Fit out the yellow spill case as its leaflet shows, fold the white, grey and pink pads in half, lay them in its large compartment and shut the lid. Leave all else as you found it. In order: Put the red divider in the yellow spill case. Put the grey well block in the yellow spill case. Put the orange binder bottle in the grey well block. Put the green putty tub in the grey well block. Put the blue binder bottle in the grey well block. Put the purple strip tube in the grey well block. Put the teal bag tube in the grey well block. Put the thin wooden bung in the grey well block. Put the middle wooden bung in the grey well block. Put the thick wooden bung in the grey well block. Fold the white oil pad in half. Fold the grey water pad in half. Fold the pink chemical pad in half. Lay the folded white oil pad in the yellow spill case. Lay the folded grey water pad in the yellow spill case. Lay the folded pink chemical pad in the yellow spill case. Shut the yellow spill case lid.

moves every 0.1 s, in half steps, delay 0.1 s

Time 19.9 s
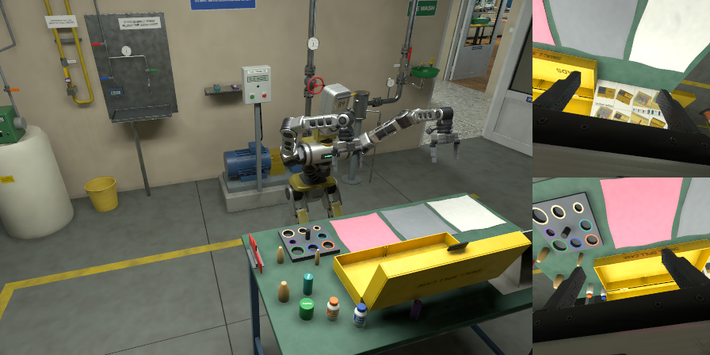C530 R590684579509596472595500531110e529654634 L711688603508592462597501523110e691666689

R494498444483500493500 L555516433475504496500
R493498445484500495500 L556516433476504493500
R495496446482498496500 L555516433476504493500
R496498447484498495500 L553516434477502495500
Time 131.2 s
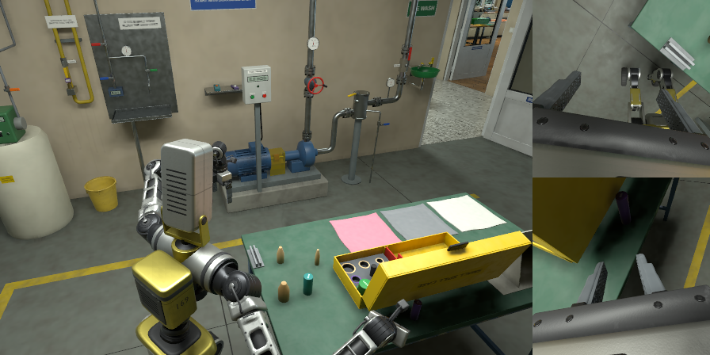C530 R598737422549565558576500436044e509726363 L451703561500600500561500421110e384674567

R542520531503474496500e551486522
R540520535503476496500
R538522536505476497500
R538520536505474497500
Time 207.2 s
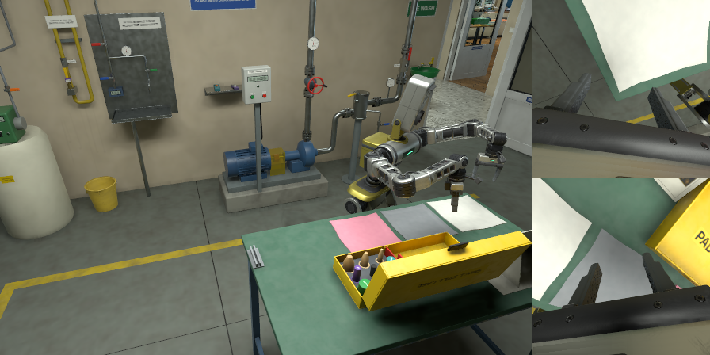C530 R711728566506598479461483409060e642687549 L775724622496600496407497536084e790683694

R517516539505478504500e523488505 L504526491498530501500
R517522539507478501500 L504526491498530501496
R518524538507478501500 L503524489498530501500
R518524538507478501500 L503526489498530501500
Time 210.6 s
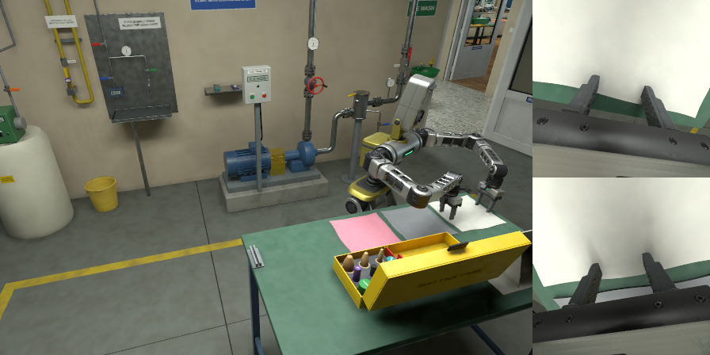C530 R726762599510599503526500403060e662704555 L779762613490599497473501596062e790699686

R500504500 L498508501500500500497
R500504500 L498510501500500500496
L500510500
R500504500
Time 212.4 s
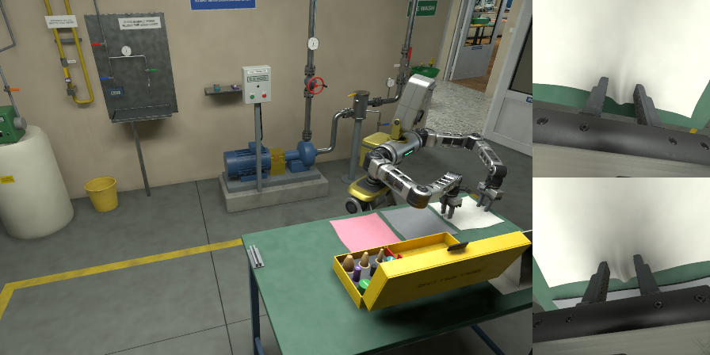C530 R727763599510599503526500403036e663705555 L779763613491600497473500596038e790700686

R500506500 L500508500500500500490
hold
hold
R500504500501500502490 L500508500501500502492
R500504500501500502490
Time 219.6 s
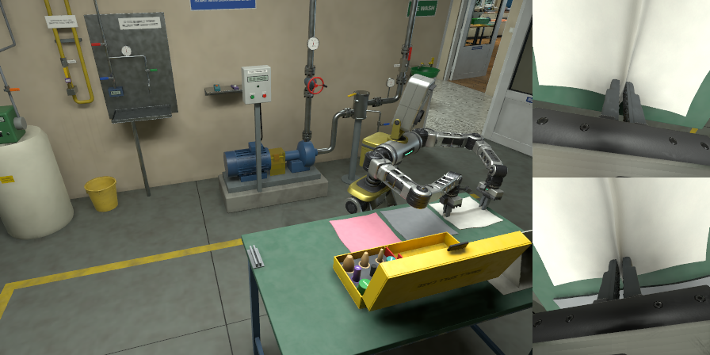C530 R726762599510599503526501404007e663705555 L779762613490599497474500597007e790700686

R498460508 L499460510501500502500
R497458515 L497456515501500502495
R495460521 L496460518
R494460522 L495460521
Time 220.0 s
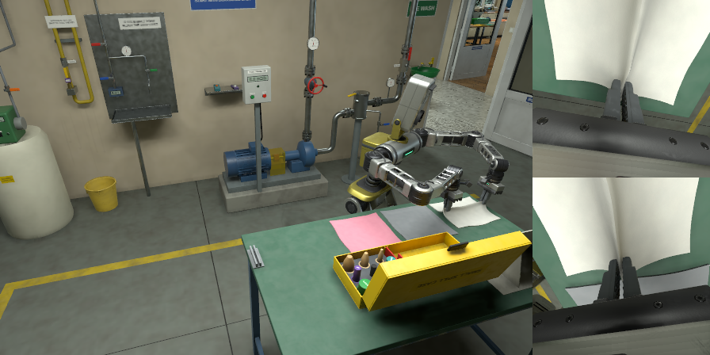C530 R726754602510599502526500403007e664701555 L779754615489599497474500597005e791697688

R494460522 L495460521
R495460521 L496460523
R494460522 L496460523
R494460522 L494460522
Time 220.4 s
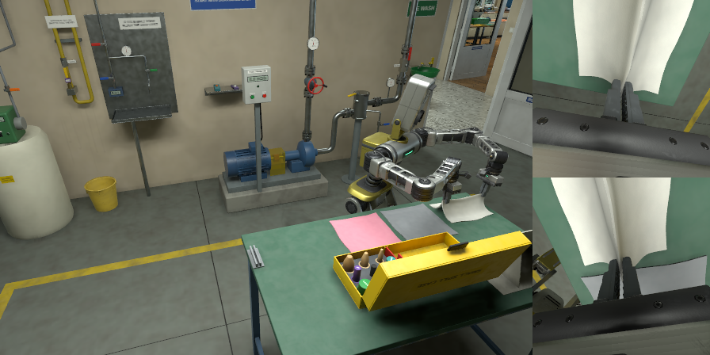C530 R725745606510599502526500403007e666696556 L778745620489599497474500597005e791694693

R495460521 L495460521
R495460521 L495460521
R494462522 L496460523
R494462522 L494462522
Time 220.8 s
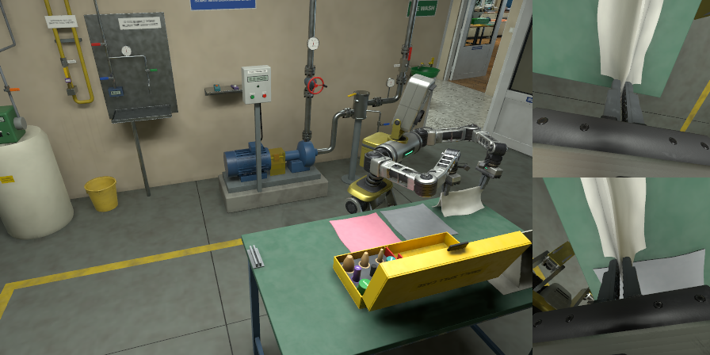C530 R724736611510599502526500403007e668692558 L777737624489599497474500597005e791691697

R494462522501500502500 L495462521
R496468518 L496470518
R498480513 L498480513
R498490505 L498490505
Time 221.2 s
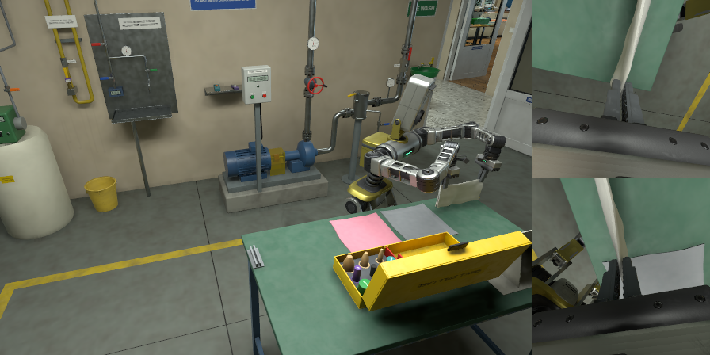C530 R722729615509600503526500403007e670687560 L775729628489599497474500597005e791689700

hold
hold
hold
hold
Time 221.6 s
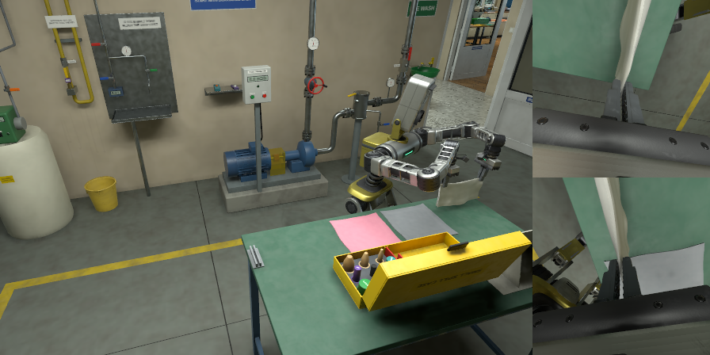C530 R722728615509600503526500403007e671686560 L775729629489599497474500597005e790688700

hold
hold
hold
hold
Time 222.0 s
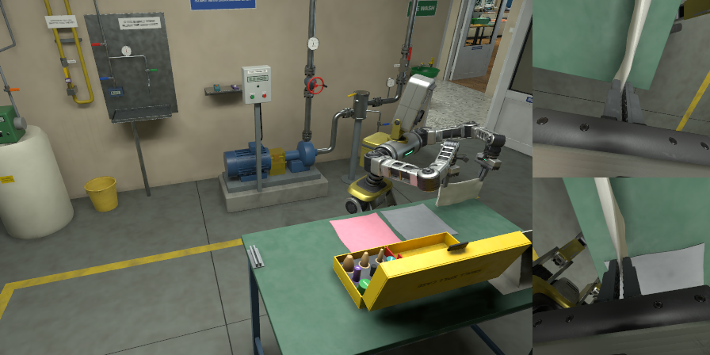C530 R722728615509600503526500403007e671686560 L775729629489599497474500597005e790688700

hold
hold
hold
hold
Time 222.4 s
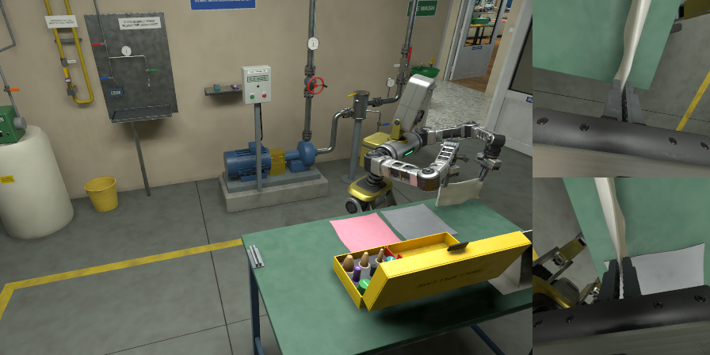C530 R722728615509600503526500403007e671686560 L775729629489599497474500597005e790688700

hold
hold
hold
hold
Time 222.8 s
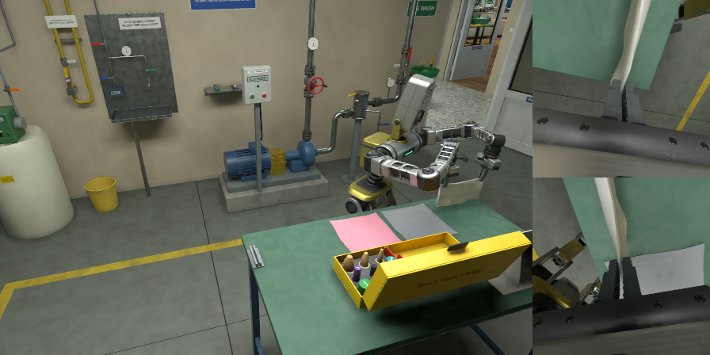C530 R722728615509600503526500403007e671686560 L775729629489599497474500597005e790688700

hold
hold
hold
hold
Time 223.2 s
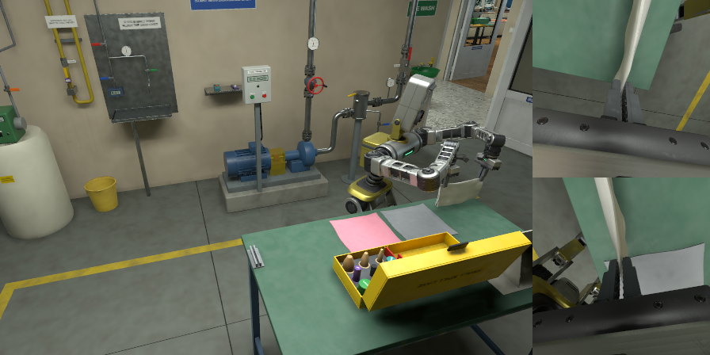C530 R722728615509600503526500403007e671686560 L775729629489599497474500597005e790688700

hold
hold
hold
hold
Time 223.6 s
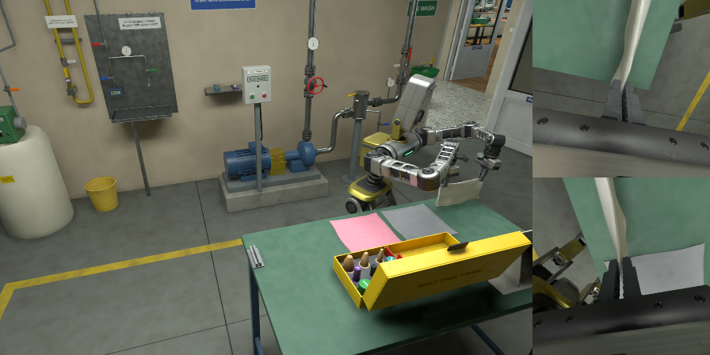C530 R722728615509600503526500403007e671686560 L775729629489599497474500597005e790688700

hold
hold
R501506497 L502506499
R502512495502500499500 L502512495503500501500
R503518489503500501500 L502520492
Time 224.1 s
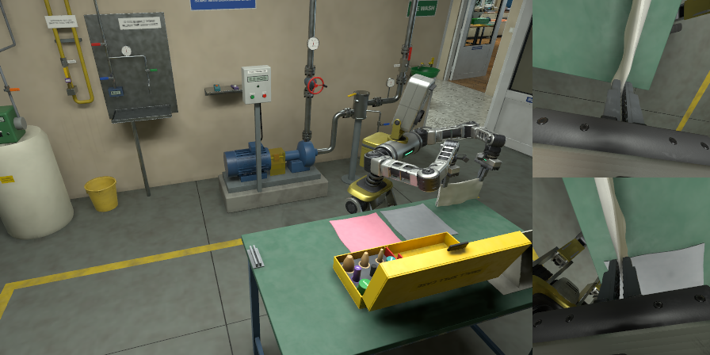C530 R722729615509600503526500403007e671687560 L775729629489599497474500597005e790689700

R503522485505500502500 L503524489503500501500e500500488
R503524485505500502500 L504524486505500502500
R504524482505500502500 L503522485507500501500
R504522482508500502500 L505522484507500501500
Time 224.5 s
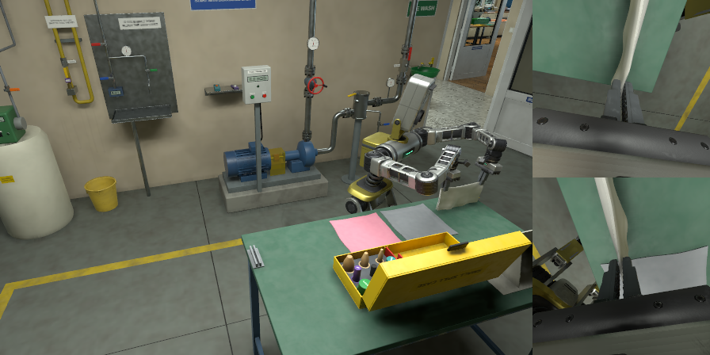C530 R723733613509599506526503404007e669690558 L776734627488599500474496596005e791689697

R506520481508500502500 L504520482508500502500
R506518481508500502500 L506520481510500501500
R505518479510500501500 L506518481510502501500
R503518480510500501500 L504518482510502501500
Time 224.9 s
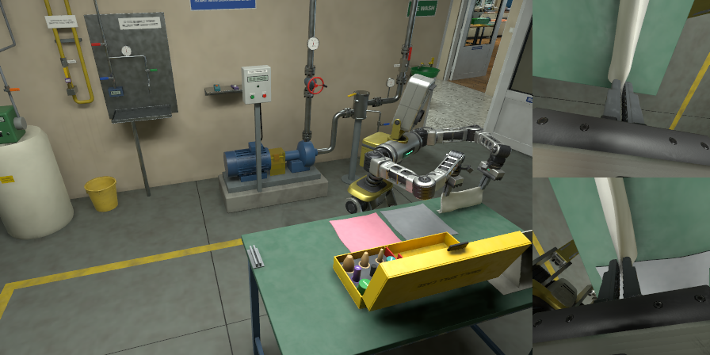C530 R724738609507599512526509404007e666694556 L777738623487599507474490596005e791690691

R504520482508500502500 L504520482510500501500
R506520481508500502500 L506520481508500502500
R506520481511500503500 L506518481509500504500
R504518482511500503500 L504518482511500503500
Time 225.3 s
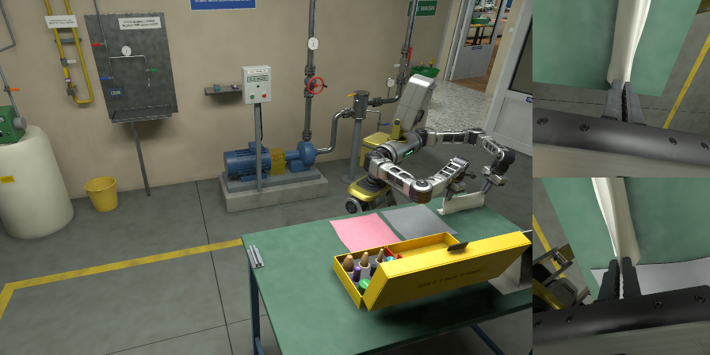C530 R725742604505598518526516405007e663699555 L778742619485598513475483595005e790692683

R504520482508500502500 L504520482510500501500
R506520481508500502500 L504520482510500501500
R506520481510500501500 L506520481510500501500
R504518482510500501500 L506518481510500501500
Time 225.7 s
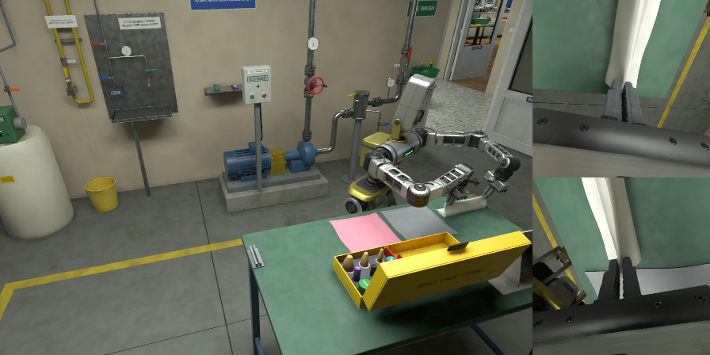C530 R726746600503597525526524406007e661702554 L779746615483596520475476594005e788693676

R503518480508500502500 L504518482508500502500
R506518481509502504500 L504520482508500502500
R506520481511500503500 L506520481510500501500
R506520481510500501500 L506518481510500501500
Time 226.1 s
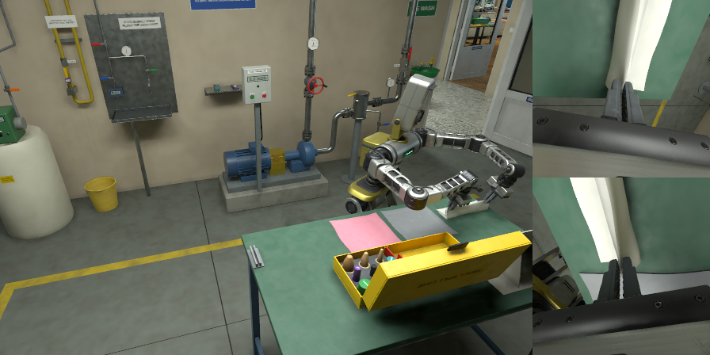C530 R727750596501595532525531408007e659706554 L780751611481594527476469592005e786695668

R503518480508500502500 L504518482510500501500
R503516480508500502500 L504518482510500501500
R506518481508500502500 L505518479508502502500
R505518479510500501500 L505518479508502502500
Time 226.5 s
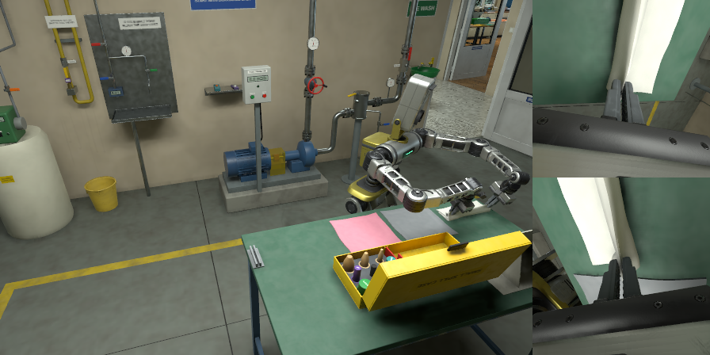C530 R728754592500592539524538411007e659709554 L781754607479592534476462589005e782698659

R506518481510500501500 L506518481510500501500
R505518479508500502500 L506518481510500501500
R506516481508500502500 L505516479508500502500
R505512484 L505512484505500502500
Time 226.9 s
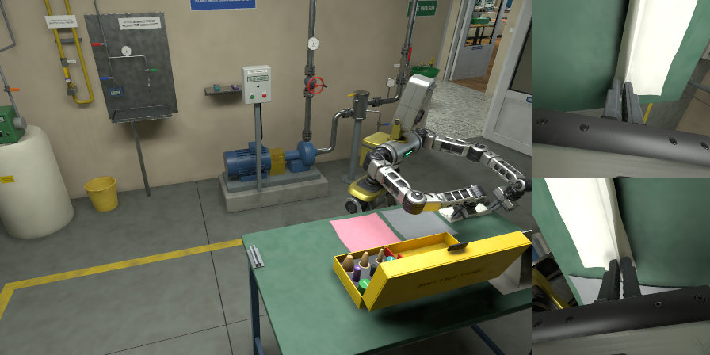C530 R730758588498589545524544413007e659712555 L782758602478589540477456587005e776700650

R502508487503500501500 L503508489
L502504495502500499500
hold
hold
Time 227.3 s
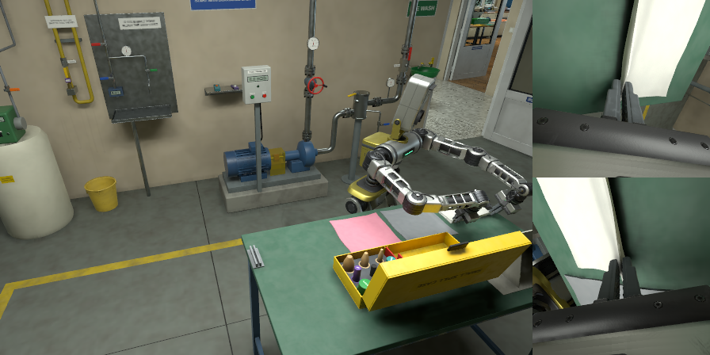C530 R730759585498588548523547415007e660713555 L783760600477588542477453585005e770702643

hold
R502500499500500500524 L500498500500500500525
R502498499 L500494500
hold
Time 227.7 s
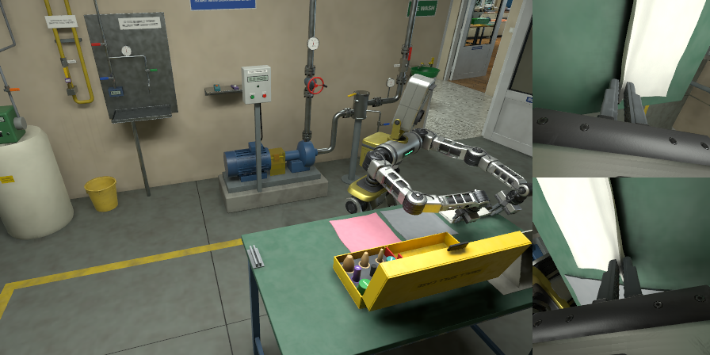C530 R730759585497588548523547415024e660713555 L783760600477588542477453585025e770702643

R500496500
R502494495 L502494495
R503488489497500499500 L503486489499500498500
R505478484489500497500 L503476485491500496500
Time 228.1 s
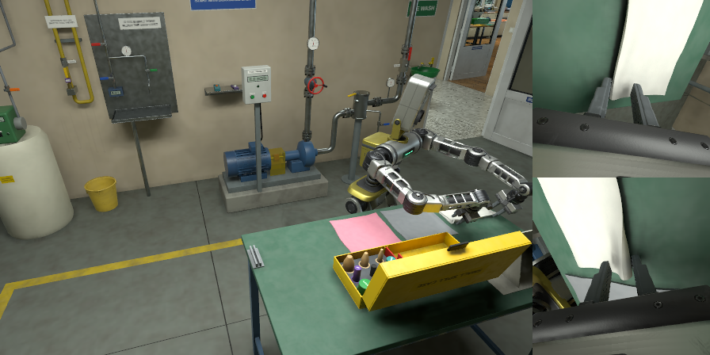C530 R731758584497588547523547415031e660712555 L783759599477588542477453585030e770702643

R505466484481500494500 L505468484481500494500
R502460492477502495500 L504462491478500494500
R502460499477500495500 L501460497479500495500
R499460503478500494500 L500458500477500496500
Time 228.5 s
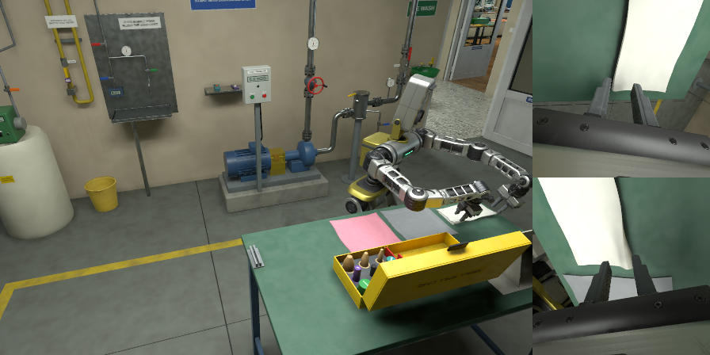C530 R731751582501594535524534409031e659707554 L784752596481593531476465591030e774697648

R499460503479500495500 L500458504477500496500
R498458505482500496500 L498458508481500494500
R497460511486500496500 L497460511486500496500
R496460514489500497500 L497458511487500498500
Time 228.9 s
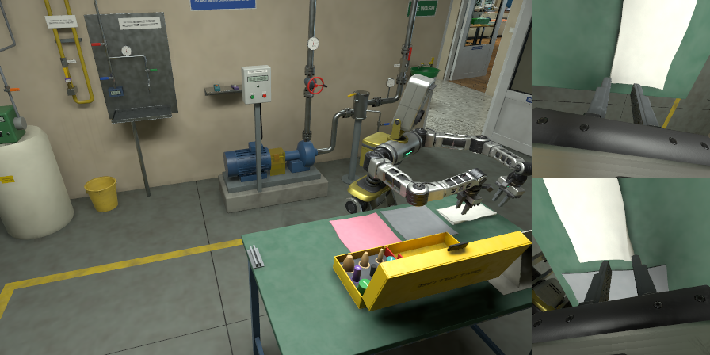C530 R731742583505598521526519405031e659700554 L784743598485597517475480595030e782692659

R496460514490500499500 L496460514490500499500
R497460515490500499500 L497460515490500499500
R497462515490500499500 L497460515490500499500
R497460515489500497500 L497460515489498497500
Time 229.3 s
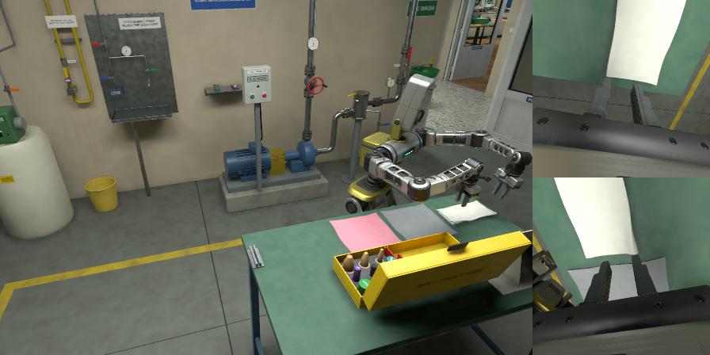C530 R730734586507599513526511404031e660695554 L783734600487599508474488596030e785688666

R495460516489498497500 L495460516489500497500e509478534
R495460516490500499500 L495460516490500499500
R497462515492500498500 L496462514490500499500
R499470510492500498500 L497468511493500499500
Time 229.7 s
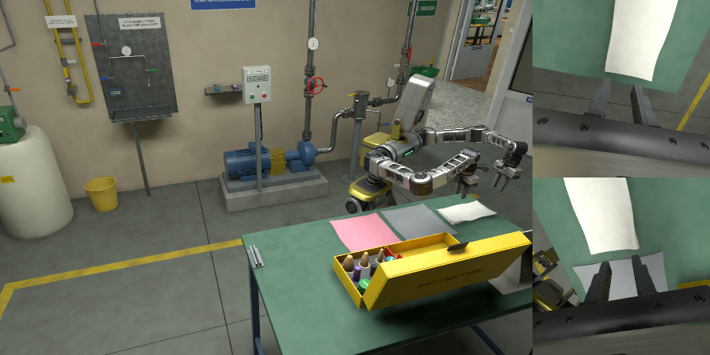C530 R729725590509599506526503403031e662689555 L782725604489599501474496596030e787684674

R498480508 L498478508495500498500
R500488504497500499500 L499490503
hold
L500500500
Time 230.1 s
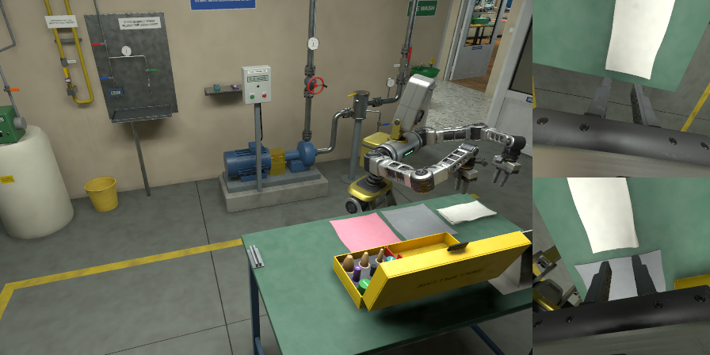C530 R729721591510599502526500403031e663685556 L781721605490599497474500597030e788682677

hold
B500500499
B500500492
B500500478
R497500499 L499500498 B500500461
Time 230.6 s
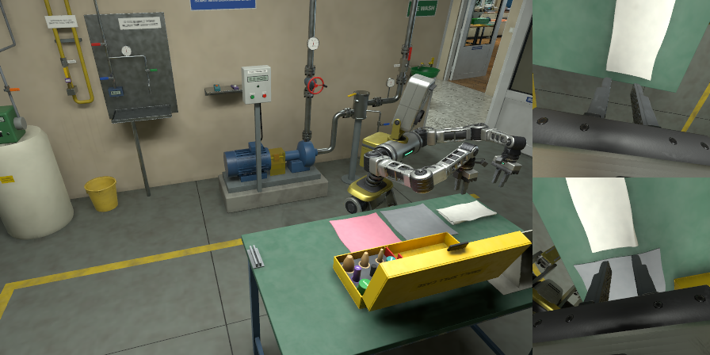C530 R728722590510599502525500403031e662685556 L781721604490599497475500597030e788682676

R496500497 L498500496 B500500447
B500500438
B500500432
B500500429
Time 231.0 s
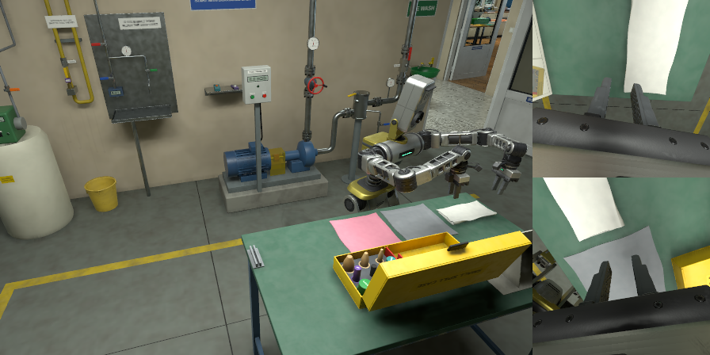C530 R714722581510599501509500400031e645685557 L768721586489599499491500600030e787682658

B500500431
B500500437
R500500500 L500500500 B500500447
B500500461
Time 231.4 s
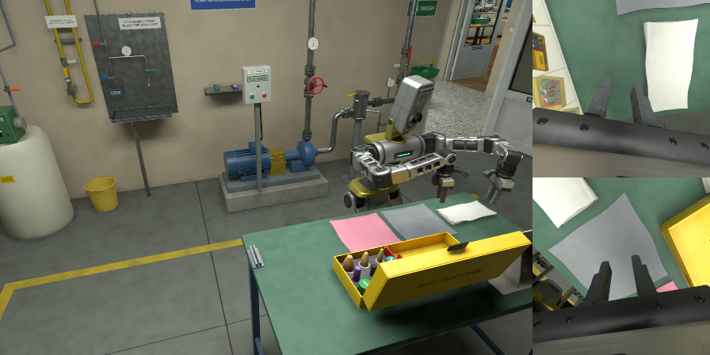C530 R696722573510599499489500401031e623685564 L750721567490599501511500599030e783682634

B500500476
R503500501 L503500501
L504500503
R503500501
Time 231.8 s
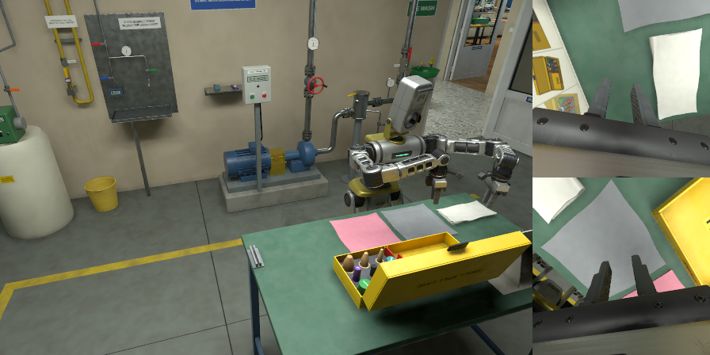C530 R690722571510599498483500401031e615685568 L744721562490599502517500599030e780682625

hold
hold
hold
R489508504500496500503 L488508511500496500503
R474520507500490500508 L475518525500490500508
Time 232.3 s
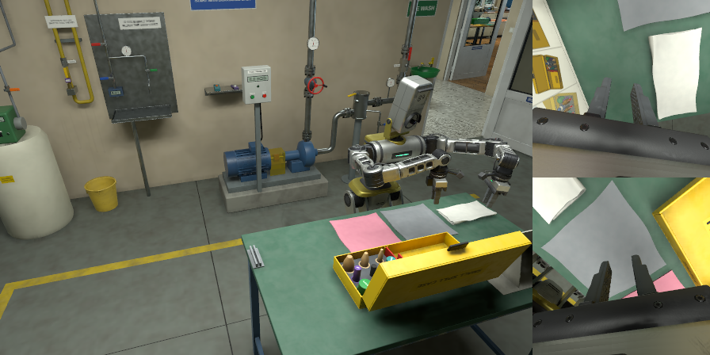C530 R691722572510599498483500401031e615685568 L744721562490599502517500599030e780682625

R459530513500484500500 L462528539500486500500
R451536515500480500505 L453534547500482500505
R447538515500480500500 L448538551500480500500
R445538516500480500505 L446538552500480500506
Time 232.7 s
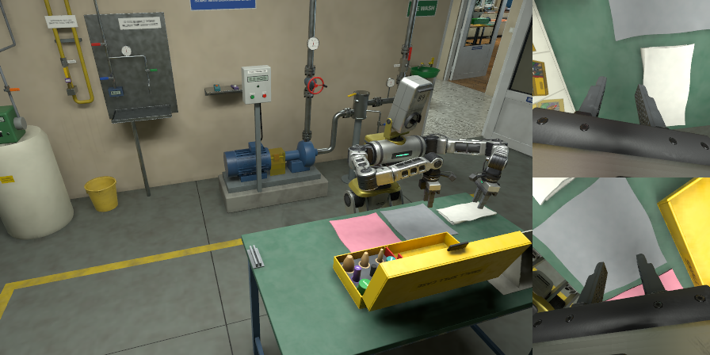C530 R683727574510599499493500400044e607689568 L737727570490599500507500600043e783684628

R445538516500480500500 L448538551501480502500
R445538516501478502506 L447536549501480502505
R446540518503478501500 L448538551500480500500
R448540517502480499505 L448538551500480500505
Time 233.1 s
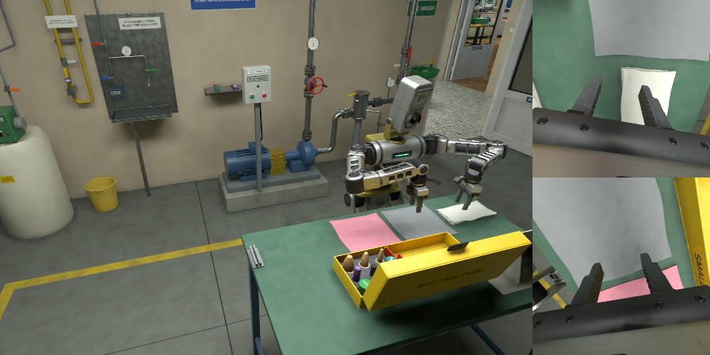C530 R671735577510599500509499400055e595695570 L725735580489599499492500600054e784687629

R451540515500480500500 L449538548501480502500e492502490
R457544512500480500500 L453542544501482502500e491504487
R468552508501488502500 L465550535502486499500
R481554506 L475558525500492500500
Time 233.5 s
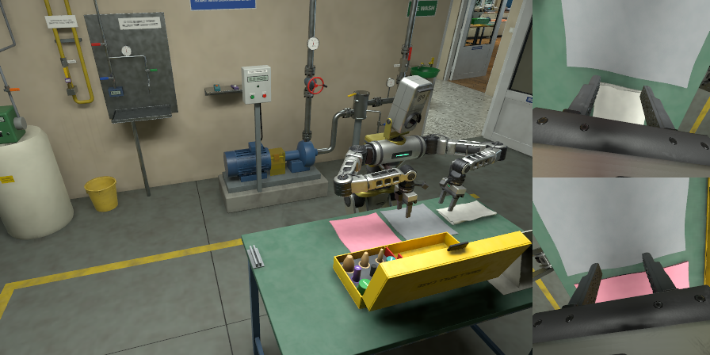C530 R661744580511599502524500403060e584700574 L714743591490599497478500598059e783688628

R490548503500498500500 L489552513500496500500
R498534501 L497540504
R500518500 L500522500
hold
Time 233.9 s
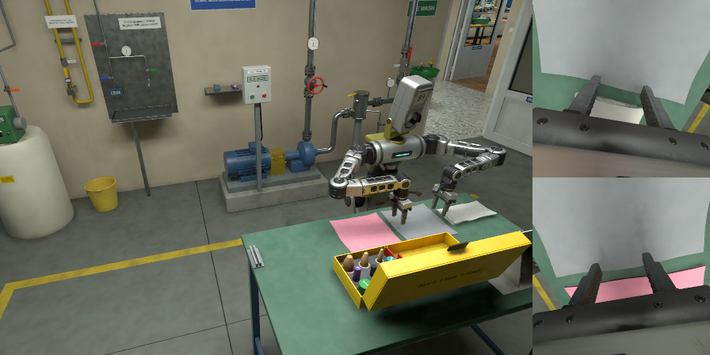C530 R658754581510599503526500404060e580705576 L711754594490599497474500597059e782693625

hold
hold
R500504500 L500504500
R500510500 L500510500
R500516500 L499518503
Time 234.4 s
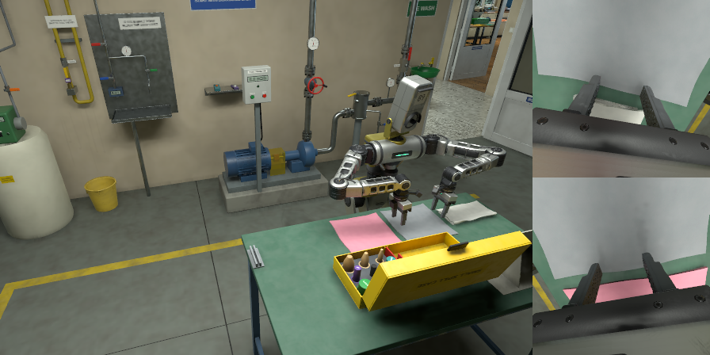C530 R658755581510599503526500404060e580705576 L711755594490599497474500597059e782694625

R500520500 L499520503
R500522500 L497522504
R500522500 L498520501
R500516500 L498516501
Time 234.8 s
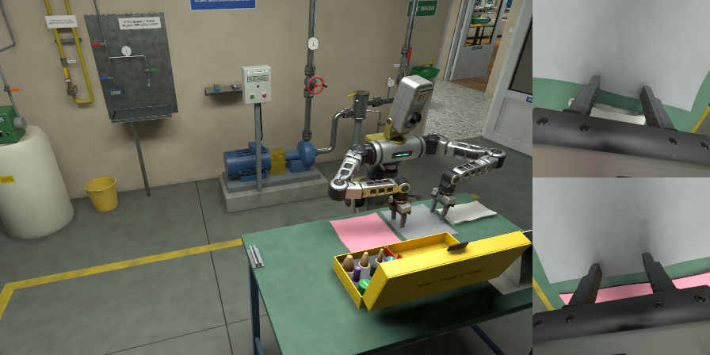C530 R658759581510599503526500404060e580707577 L711759595490599497474500597059e782696625

R500510500 L500512500
R498506501
hold
hold
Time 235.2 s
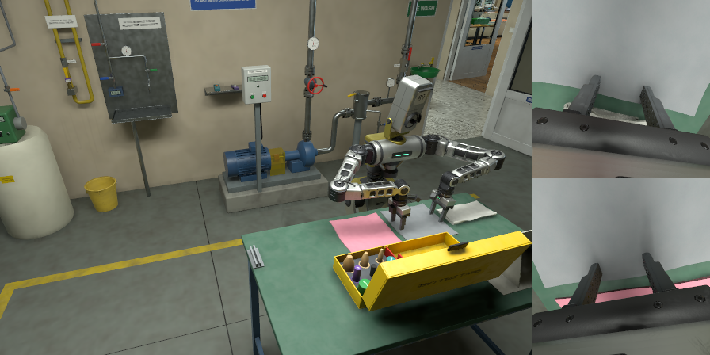C530 R658762581510599503526500403060e580708577 L711762595490599497474500597059e781698625

hold
L500502500
R501502502 L498504501
L498506501
R500504500 L498506501
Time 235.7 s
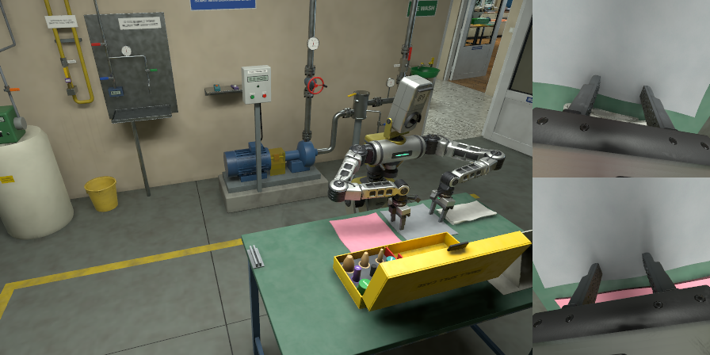C530 R658762581510599503526500403060e580709577 L711762595490599497474500597059e781698625

R500504500500500500490 L498506501501500502490
hold
hold
hold
L498506501
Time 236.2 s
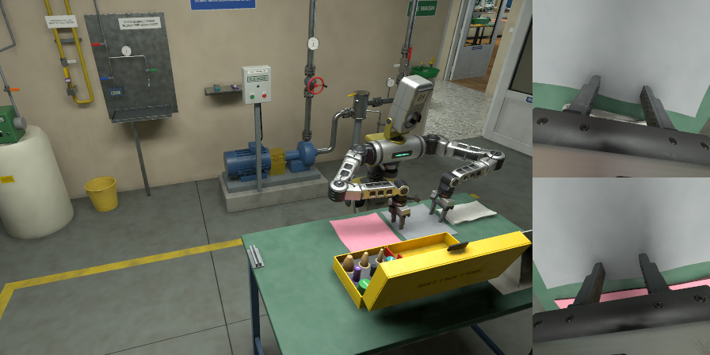C530 R658762581510599502526500403050e580709577 L711763595490599497474500597059e782698625

hold
R500504500
hold
R500504500500500500490 L500506500500500500490
hold
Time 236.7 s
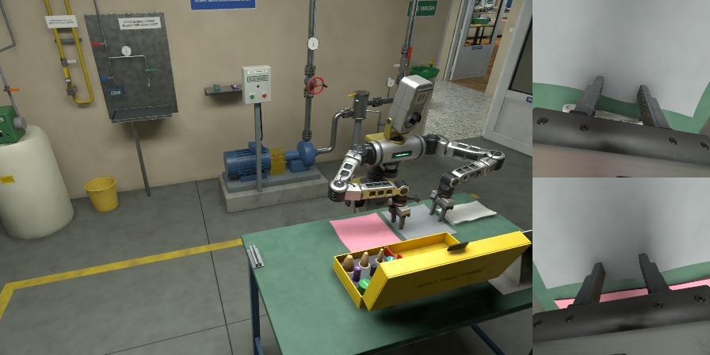C530 R658762581510599502526500403050e580709577 L710763595490599497474500597050e781698625

hold
R500502500 L500504500
R500502500503500501490 L500506500500500500490
R500504500
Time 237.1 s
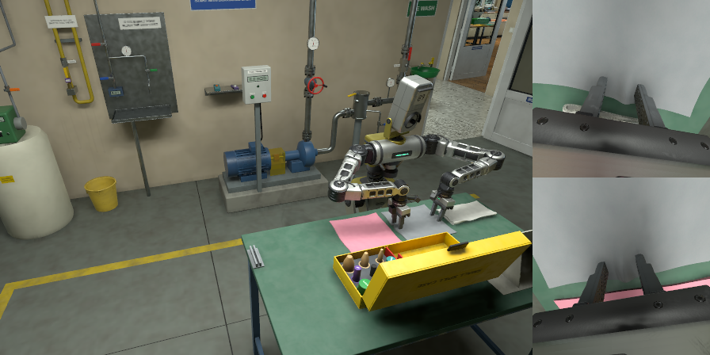C530 R658762581510599502526499403041e580709577 L710763595490599497474500597041e781698625

R500504500500500500497 L500506500500500500497
hold
R500504500500500500490 L500504500500500500490
L500506500
